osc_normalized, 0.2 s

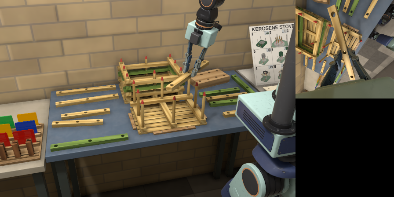R 341 236 235, 17 14 -98, -75 -63 -22, 24. Base. Camera -641 627 726, 84 -19 -51, -22 -97 -1

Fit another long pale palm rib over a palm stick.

[-0.062, 0.095, -0.017, -0.006, 0.003, -0.217, 1.00, 0.000, 0.000, 0.000]
